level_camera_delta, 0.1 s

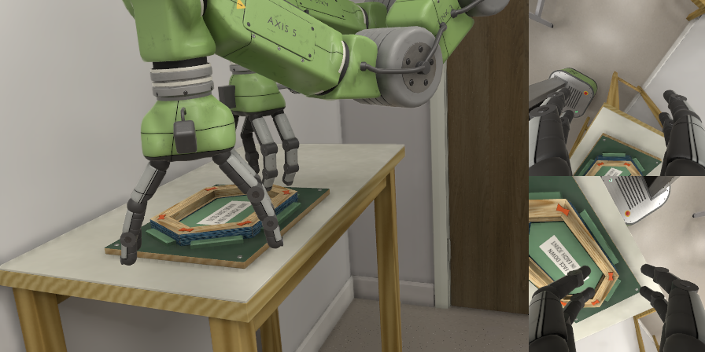R -27 221 860, -1 100 -1, 56 0 -83, 71, tips 18 -45 147, 18 42 147, -18 43 147, -18 -43 147. L -86 215 590, 0 100 0, -100 0 -7, 126, tips 19 74 146, 18 -74 146, -18 -74 146, -18 74 146. Base. Camera 326, -2 25 97, 100 9 0

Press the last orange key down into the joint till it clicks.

R534478524501500499532t500483500i500519500m500519500r500481500 L500500500t500500500i500500500m500500500r500500500 B500500500
